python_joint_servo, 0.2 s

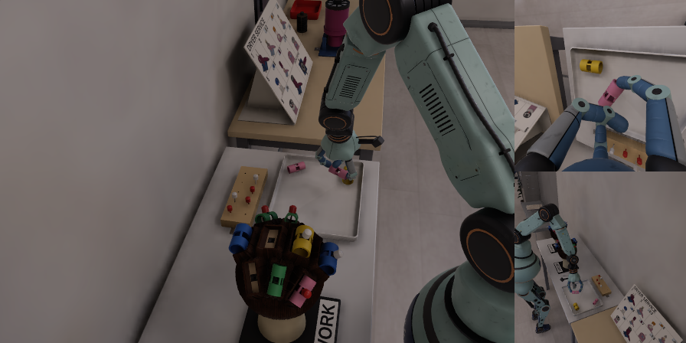R joints 51 40 111 -53 17 -63, 256 -461 72, -8 -38 -92, 46 81 -37, 52, tips 0 29 102, 32 18 146, -31 20 147. Torso joints 307. Base. Camera 223 491 867, 21 -73 -65, -97 -23 -5
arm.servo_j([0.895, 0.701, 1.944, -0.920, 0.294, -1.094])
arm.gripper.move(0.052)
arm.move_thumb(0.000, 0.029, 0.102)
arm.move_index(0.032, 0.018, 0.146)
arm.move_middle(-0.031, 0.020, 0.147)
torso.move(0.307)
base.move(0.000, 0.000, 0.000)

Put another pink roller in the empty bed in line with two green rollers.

arm.servo_j([0.915, 0.648, 1.963, -0.595, 0.270, -1.376])
arm.gripper.move(0.036)
arm.move_index(0.028, 0.017, 0.146)
arm.move_middle(-0.027, 0.019, 0.146)
